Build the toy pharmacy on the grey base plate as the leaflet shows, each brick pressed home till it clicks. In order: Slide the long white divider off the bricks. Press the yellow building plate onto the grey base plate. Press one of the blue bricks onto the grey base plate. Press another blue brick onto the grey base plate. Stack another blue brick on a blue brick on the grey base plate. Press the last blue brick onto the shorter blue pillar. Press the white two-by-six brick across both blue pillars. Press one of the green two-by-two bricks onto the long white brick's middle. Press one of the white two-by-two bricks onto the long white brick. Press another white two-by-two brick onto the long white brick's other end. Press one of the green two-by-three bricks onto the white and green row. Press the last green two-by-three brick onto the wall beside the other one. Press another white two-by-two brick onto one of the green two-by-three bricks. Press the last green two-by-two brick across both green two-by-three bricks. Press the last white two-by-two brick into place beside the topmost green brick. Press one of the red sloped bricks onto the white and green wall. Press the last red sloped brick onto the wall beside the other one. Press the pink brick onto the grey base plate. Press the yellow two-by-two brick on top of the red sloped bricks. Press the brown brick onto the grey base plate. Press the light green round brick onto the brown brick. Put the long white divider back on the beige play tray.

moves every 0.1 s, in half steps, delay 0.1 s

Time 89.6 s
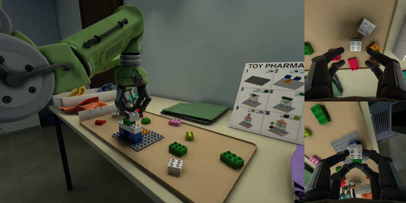C513 R481534366494599512410500456024t518481646i518521646m482504645r482495645e454500293 L465552441511599509437500578054t518535646i518465647m482465647r482535647e404499381

R455492553500464500500
R455494550500466500500
R462498543501470502500
R471506534501476502500
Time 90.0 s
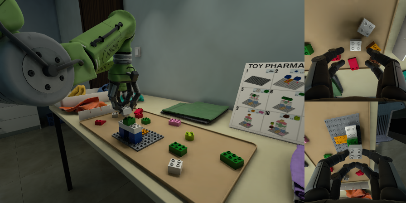C513 R472533376491599510424500436024t518481646i518521646m482504645r482495645e455499301 L465552441511599509437500578054t518535646i518465647m482465647r482535647e404499381

R481522521501486502500
R488536511503492500500
R494532502
R499520498
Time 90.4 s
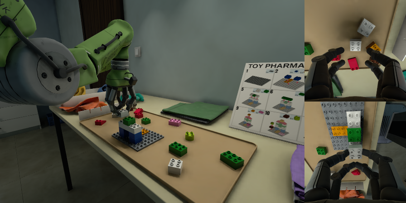C513 R469539380490599510429500430024t518481646i518521646m482504645r482495645e455501303 L465552441511599509437500578054t518535646i518465647m482465647r482535647e404499381

R500510497
R500506497500500500500
hold
hold
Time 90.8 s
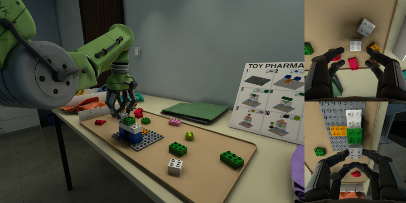C513 R469541380490599510429500430024t518481646i518521646m482504645r482495645e455501302 L465552441511599509437500578054t518535646i518465647m482465647r482535647e404499381

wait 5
R502500496 L499512498t500495500i500505500m500505500r500495500
R505502494 L500526500
R507504492 L500530500t500495500i500505500m500505500r500495500
R504504495 L500524500t500495500i500505500m500506500r500495500
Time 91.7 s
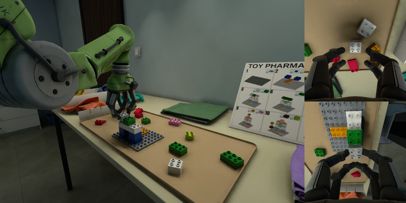C513 R470541379490599510429500430024t518481646i518521646m482504645r482495645e455501302 L465555441511599508437500578046t518531647i518469647m482469647r482531647e404499381

R500506497 L499516498t500495500i500505500m500506500r500495500
R499506498 L500510497t500495500i500505500m500506500r500495500
Lt500495500i500505500m500506500r500495500
R499502496 Lt500495500i500505500m500506500r500495500
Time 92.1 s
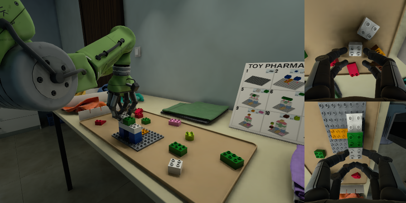C513 R470542379490599510429500430024t518481645i518521646m482504645r482495645e455502302 L465559441511599509437500578034t518525646i518474647m482475647r482525647e404500381

Lt500495500i500505500m500506500r500495500
R502502499 Lt500501500i500501500m500506500r500495500
R500500500 Lt500501500m500506500r500495500
R498500501 Lm500506500r500495500
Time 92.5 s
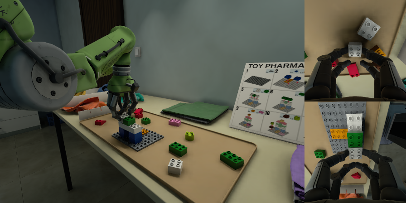C513 R470542379490599510429500430024t518481645i518522646m482504645r482495645e455502302 L465559441511599509437500578030t518523647i518477647m482483647r482520647e404500381

R497500500 Lm500506500r500495500
R496500498 Lm500506500r500495500
R496502498 Lm500506500r500495500
R498502497 Lm500506500r500495500
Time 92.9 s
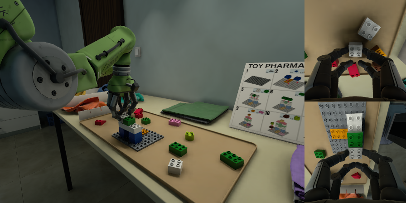C513 R470542379490599510429500430024t518481645i518521646m482504645r482495645e455502302 L465559441511599509437500578030t518523647i518477647m482490647r482514647e404500381

R498506497 Lm500506500r500494500
R499512498 Lr500494500
R499514498 Lr500494500
R499516498 Lt500486495i500520493m500519490r500482491
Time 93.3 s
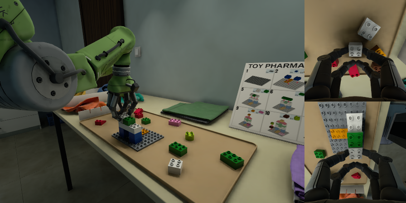C513 R470543379490599510429500430024t518481645i518522646m482504645r482495645e455502302 L465559441511599509437500578030t518523647i518477647m482494648r482508647e404500381

R499516498 Lt500473488i500537482m500535475r500467477
R499516498t500532483m500460467 Lt500465480i500547469m500545460r500457462
Lt500466481m500544461r500458464
R498516497 Li500547470m500544462
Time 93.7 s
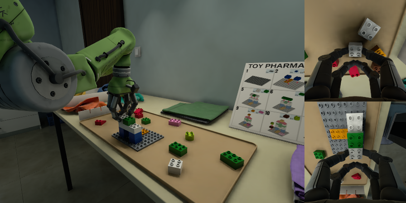C513 R470544379491599510429500430024t518481645i518522646m482504645r482495645e455502302 L465559441511599509437500578024t518520645i518479646m482496646r482505646e404500381

Lt500467482
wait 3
L498500501
L500500503
hold
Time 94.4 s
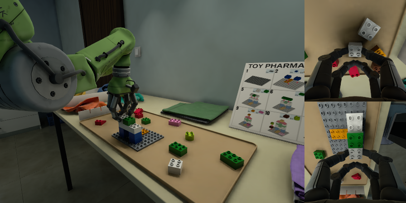C513 R470544379491599510429500430024t518481645i518522646m482504645r482495645e455502302 L465559441511599509437500578024t518520645i518479646m482496646r482505646e404500381

hold
hold
R499510498t500518493i500473489m500477486r500523486 L499490498
R499504498t500501500i500499500m500499500r500501500 L501478494500502500500
R498502497t500499500i500500501m500501500r500499500 L505464484500508500500
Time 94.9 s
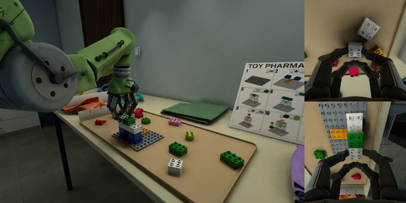C513 R470543379491599509429500430025t518481645i518522646m482505645r482495645e455502302 L465557441511599509437500578024t518520645i518479646m482496646r482505646e404499381

R498500497t500498500i500501500m500501500r500499500 L511456467500518500500
Rt500498500m500501499r500499499 L514458448500528500500
Rt500498500i500501500m500502500r500498500 L517466433500534500500
R500488497t500491500i500508500m500513500r500487500 L519470424500538500500
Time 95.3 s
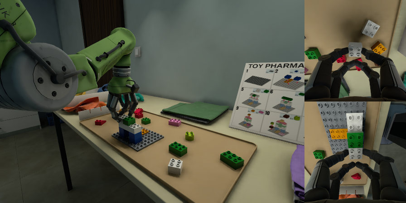C513 R470544379490599509429500430030t518478646i518524646m482507645r482492645e455502301 L467550433512599507449500586024t518520645i518479646m482496646r482505646e403499377

R504478495t500483500i500513500m500524501r500476501 L519474424500540500500
R519468489500502500500t500486501i500512500m500524501r500477501 L520476426498540501500
R539466479499506498500t500494501i500506500r500484501 L521476425497540500500
R564474465498508497500t500501500i500501500 L523474426499538498500
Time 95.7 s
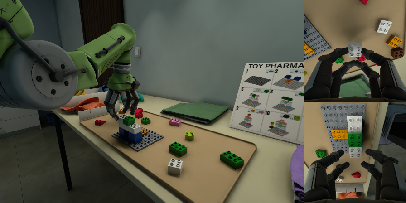C513 R473539377490599510428500431058t518462646i518536646m482530646r482470646e456500302 L472544418513599504475499597024t518520645i518479646m482496646r482505646e401499372

R582490452498510497500t500503500i500498500 L521476425500538500500
R592502447496510498500 L521474425498540501500
R597508446495512496500i500499500 L520474423498540501500
R600514446494512495500 L520474426500540500500
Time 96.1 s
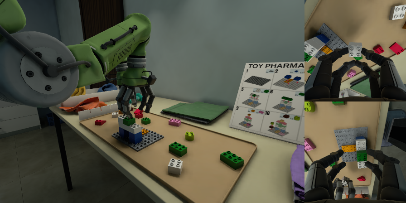C513 R490537368492599508423499436054t518465646i518535646m482534646r482466647e458499299 L476539402514599500504499600024t518520645i518479646m482496646r482505646e401497369

R598518448495512494500 L520476426500540500500
R597520446496512495500 L520482426497540500500
R597518446496512495500 L520486426497538500500
R597520446495510496500 L520490426498538501500
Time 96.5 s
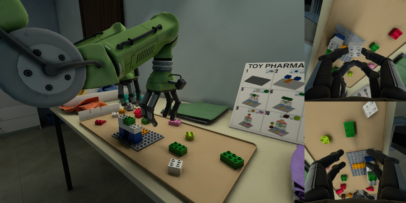C513 R511541357495600506418500443054t518465646i518535646m482534646r482466647e463499300 L481535386513599496532499595024t518520645i518479646m482496646r482505646e402496367

R597520446495510496500 L521494425500540500500
R598520448494512495500 L520496426500540500500
R598518448495512494500 L519496429497538500500
R595518450496512495500 L517498438497532500500
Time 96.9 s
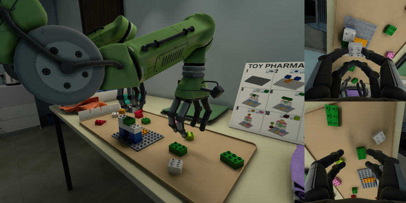C513 R531545346497600503414499450054t518465646i518535646m482534646r482466647e472498302 L485533371511599493557499582024t518520645i518479646m482496646r482505646e406495365

R589518452496510495500 L512506449499526498500
R573518461495508496500 L508520467500518500500
R555520470496508495500 L503536480500510500500
R533518483 L500534493
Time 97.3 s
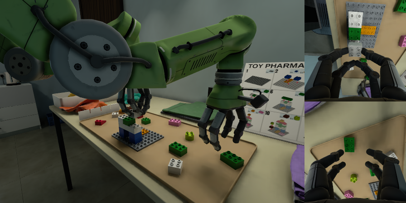C513 R549549336499600501410499455054t518465646i518535646m482534646r482466647e481496302 L488536361509599491570500571024t518520645i518479646m482496646r482505646e408496363

R516516491 L496522498499502498500
R503510498 L496510501
L496506501t500468483i500548469
hold
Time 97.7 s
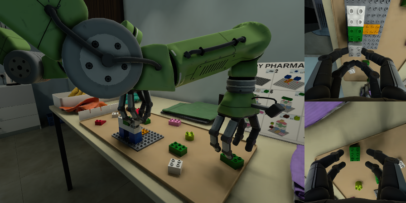C513 R552552334500600500410500457054t518465646i518535646m482534646r482466647e482496302 L488541361510599490571500570024t518520645i518479646m482496646r482505646e407497363

hold
hold
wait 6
R497498502
hold
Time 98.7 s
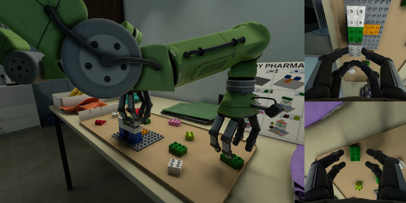C513 R552552335500600500410500457054t518465646i518535646m482534646r482466647e482497302 L488541361510599490571500570024t518520645i518479646m482496646r482505646e407497363

hold
hold
R497510500t500505500i500495500m500495500r500505500 L494500502500498500500
R498524501 L492502503
R498528501t500505500i500495500m500495500r500505500 L494504505
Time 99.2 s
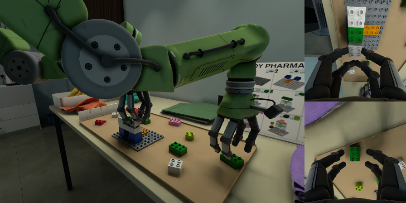C513 R552555335500600500410500457047t518469647i518532647m482531646r482469647e482497302 L488541361510599490570500571024t518520645i518479646m482496646r482505646e406498363

R498524501t500505500i500495500m500495500r500505500
R496518501t500505500i500495500m500495500r500506500 L497504502
R497510500t500505500i500495500m500495500r500505500 L497504500
R497504500500500500500t500505500i500495500m500495500r500505500 L494504499
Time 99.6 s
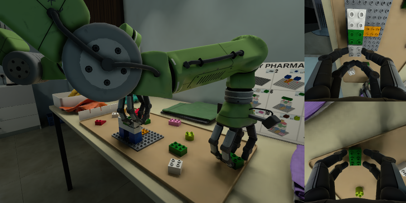C513 R552559335500600500410500457036t518475647i518526647m482526646r482475647e482498302 L487542362510599490570500571024t518520645i518479646m482496646r482505646e406498363

Rt500505500i500495500m500495500r500506500
R498498501t500505500i500495500m500495500r500506500 L496502498
Rt501500500i500495500m500501500r500501500 L498502497
Rt500512496i500482494m500482494r500519493 L499500498
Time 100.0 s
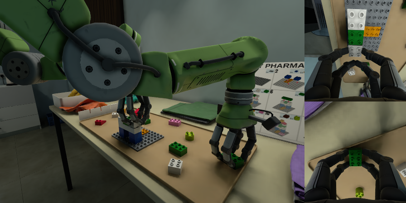C513 R552559335500600500410500457029t519478647i518523647m482523647r482478647e482498303 L487542361510599491570500571024t518520645i518479646m482496646r482505646e406498363

R497498500t500525488i500464482m500463482r500536481 L500500500
Rt500535481i500453470m500453470r500547469 L500500503
L497500502
Rt500533482i500454471
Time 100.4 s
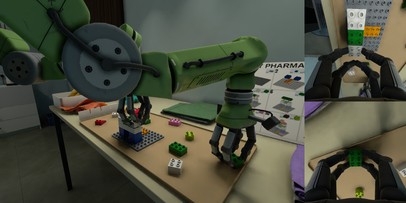C513 R552559335500600500410500457024t519481646i518521646m482521646r482480646e482498302 L487542362510599490570500571024t518520645i518479646m482496646r482505646e406498363

Rr500545471 L494502499
L494506499
L497510500
L497514500
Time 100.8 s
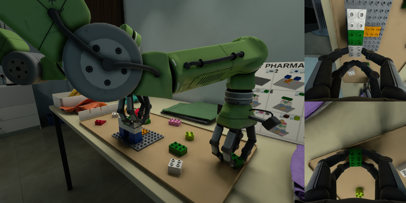C513 R552559335500600500410500457024t519481646i518521646m482521646r482480646e482498303 L487543362510599490571500571024t518520645i518479646m482496646r482505646e406498363

L496516498
L497516500
L496516498
hold
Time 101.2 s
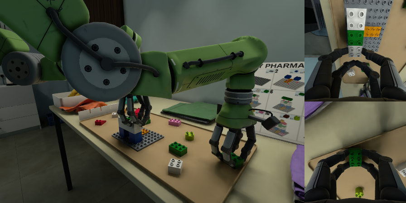C513 R552559335500600500410500457024t519481646i518521646m482521646r482480646e482498303 L487543362510599491570499571024t518520645i518479646m482496646r482505646e406498363

Lt500467482i500547471
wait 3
R498488501 L494510499t500474488i500538481m500536474r500466476
R494476502 L494504499t500491497i500514496m500514493r500487494
R477466509500496500500 L496502498t500501500i500500501m500500501r500501500
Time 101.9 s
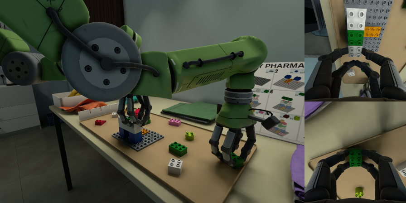C513 R552558335500600500410500457024t519481646i518521646m482521646r482480646e482497303 L487543362510599491571500571025t518520645i518479646m482496646r482505646e406498363

R454462519500494500500 L496502498t500501500i500499500m500499500
R427460532500490500500 Lt500501500i500499500m500499500r500501500
R408460540498488501500 L496498501t500501500i500499500m500498499r500501499
R399462542498486501500 L496488501t500505500i500495500m500494499r500506499
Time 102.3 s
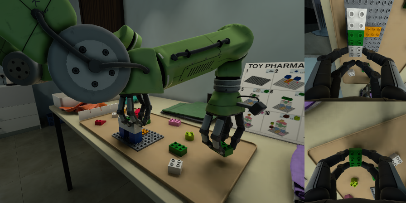C513 R541550340500600500412501452024t519481646i518521646m482521646r482480646e473498302 L487543361510599490571500571030t518523646i518477646m482494647r482508647e406498363

R399462545500486500500 L495478504500498500500t500513500i500489500m500483499r500517500
R397464546501486502500 L490468520500492500500t500518501i500485500m500473500r500525501
R397464546500486503500 L481464541500484500500t500511501i500490500
R397464546500486503500 L467474567499474498500t500503500i500496500
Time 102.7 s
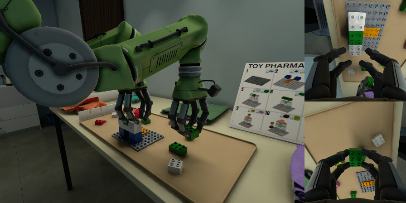C513 R520542349501600500417501444024t519481646i518521646m482521646r482480646e463498299 L486539364510599491568500574057t518538646i518465647m482474647r482527647e405497364

R397464546500486503500 L457488586500466500500t500497500i500501500
R397466546501484502500 L452496600500462500500t500496500i500502500r500502500
R399468545500484500500e478476494 L450500604500462500500e483502507
R407474539498486501500 L452508603503462500500t500498500
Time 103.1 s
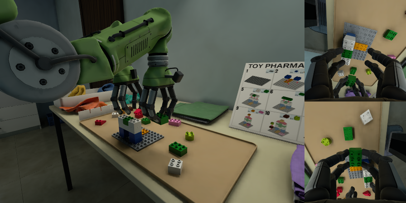C513 R500535359501600500424501435024t519481646i518521646m482521646r482480646e457495298 L477536383513599492548501588056t518536647i518464646m482465647r482534647e398497366

R419482535500490503500i501454470r501545472 L450516601503460500500
R437502526500492503500 L452522600501460502500
R459514518501494502500 L452524600501462502500
R479520508 L452528600503462500500
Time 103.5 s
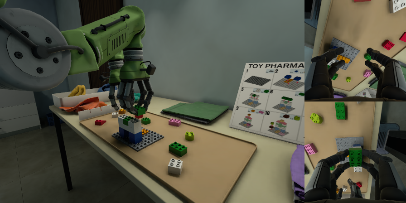C513 R484533365501600499429500430024t519481646i518521646m482521646r482480646e455494298 L467539404514599496522501598054t518535647i518465646m482465647r482535647e395498368

R492518503 L452528600503462500500
R497512500 L455528598503462500500
R499506498 L456526592503464500500
R499502498 L463526577503470500500
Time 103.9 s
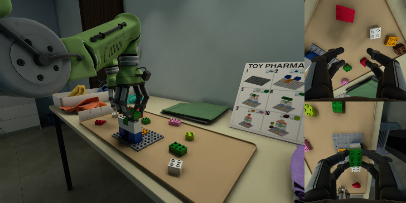C513 R483536366500600500429500429024t519481646i518521646m482521646r482480646e455496298 L458546425514599500495501600054t518535647i518465646m482465647r482535647e396499372

L472524560503478500500
L483524535501486502500
L492518516503492500500
L497510502
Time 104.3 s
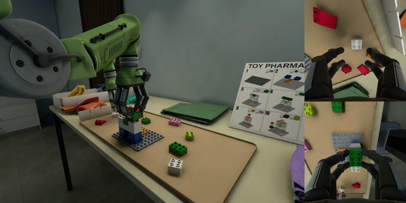C513 R483537366500600500429500429024t519481646i518521646m482521646r482480646e455496298 L453551436513599502481501598054t518535647i518465646m482465647r482535647e396500375

L500502500502500499500
hold
hold
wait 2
R500500497
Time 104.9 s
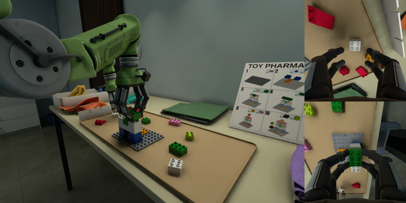C513 R483537366500600500429500429024t519481646i518521646m482521646r482480646e455496298 L453552437514599503480500598054t518535647i518465646m482465647r482535647e396500375

L499498496
L501498494
R500500497
hold
hold
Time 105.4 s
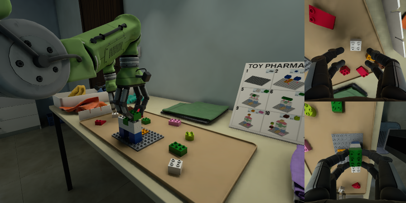C513 R483537366500600500429500429024t519481646i518521646m482521646r482480646e455496298 L453552436514599503480500598054t518535647i518465646m482465647r482535647e396500375

R499500498
R499504498500498500500
R499506498
R499506498
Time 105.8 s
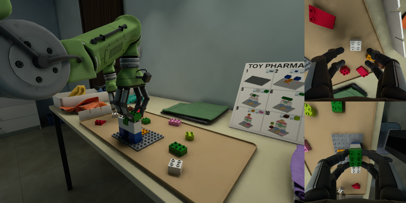C513 R483538366500600500430500429024t519481646i518521646m482521646r482480646e455497298 L453552436514599503480500598054t518535647i518465646m482465647r482535647e396500375

R498502497
hold
R499502496
R500502497
R500502500
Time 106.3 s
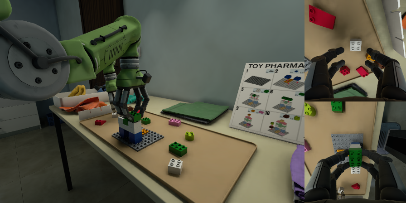C513 R483538366500600500430500429024t519481646i518521646m482521646r482480646e455497297 L453552436514599503480500598054t518535647i518465646m482465647r482535647e396500375

R498502501
Rt499532483i501454470m501454471r501545473
R496502498
hold
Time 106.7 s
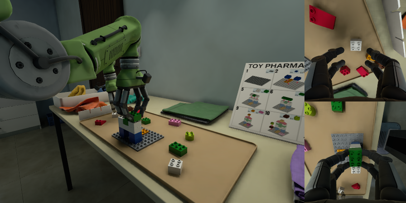C513 R483538366500600500430500429024t518480646i518521646m482521646r482480646e455497298 L453552436514599503480500598054t518535647i518465646m482465647r482535647e396500375

R498504497
R499508496
R500512497
R500518497
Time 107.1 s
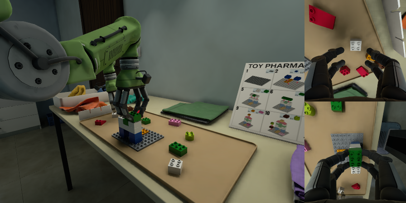C513 R483538366500600500430500429024t518480646i518521646m482521646r482480646e455497297 L453552436514599503480500598054t518535647i518465646m482465647r482535647e396500375

R500522497
R500522497t501532482i500455472r500545471
R500524497
L501500502
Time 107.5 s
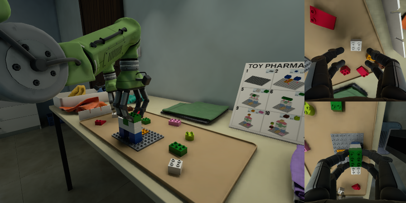C513 R483539366500600501430501429024t519481645i518521645m482521645r482481645e455497298 L453551436514599503480500598054t518535647i518465646m482465647r482535647e396500375

hold
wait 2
R499514496t500517493i500474489m500474489r500526489
R499506496t500499500i500499500m500499500r500501500
R500504497i500501500m500501500r500499500
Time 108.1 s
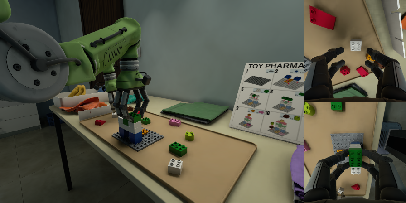C513 R483539366500600500430500429026t519480645i518522646m482522646r482480646e455497298 L453552436514599503480500598054t518535647i518465646m482465647r482535647e396500375

R500502497t500499500i500501500m500501500
R499500496t500499500i500501500m500501500r500499500
R499498496t500498500i500501500m500501500r500498500
R499490496t500490500i500508500m500508500r500490500
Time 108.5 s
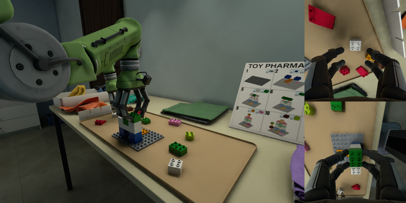C513 R483539366500600500430500429031t519477645i518524646m482524646r482477646e455497297 L453552436514599503480500598054t518535647i518465646m482465647r482535647e396500375

R504478495t500486500i500510500m500510500r500485500
R517468490500502500500t500490501r500489500
R537464483r500495500e507474502 Le500502500
R562476469500504500500m500502501e509476498 Le500504500
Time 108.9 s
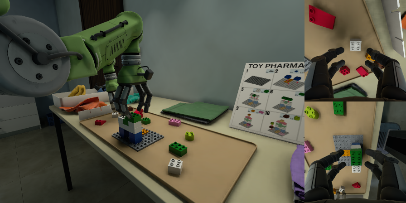C513 R487533364500600500429500429053t519465646i518534646m482534646r482465646e456494298 L453552436514599503480500598054t518535647i518465646m482465647r482535647e396500375

R582494459500506500500
R587524456
R586544459499504498500i500501501
R580560461499506498500r500500501
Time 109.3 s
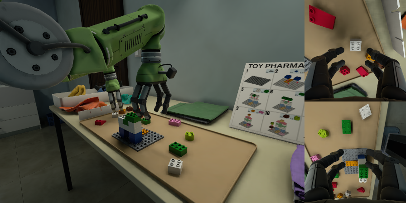C513 R504537356499600500427499432054t519465646i518535646m482535647r482465646e459494298 L453552436514599503480500598054t518535647i518465646m482465647r482535647e396500375

R574562465
R559558472500504497500
R543548478
R524536485
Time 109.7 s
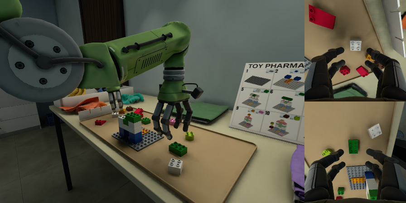C513 R517549350499600500425499434054t519465646i518535647m482535647r482465647e462497298 L453552436514599503480500598054t518535647i518465646m482465647r482535647e396500375

R510524493
R503512498
hold
R499500498
